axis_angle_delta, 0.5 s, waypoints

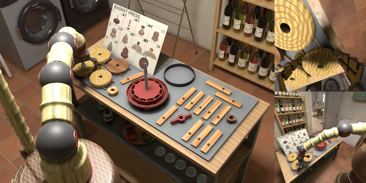R 488 731 37, 9 26 -96, -94 34 0, 129. Base. Camera -109 -673 1315, 40 58 -71, 78 -62 -7

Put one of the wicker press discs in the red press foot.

position: 0.0 0.0 0.7; rotation: -0.85 0.01 -0.53 0.1; gripper: 11.8
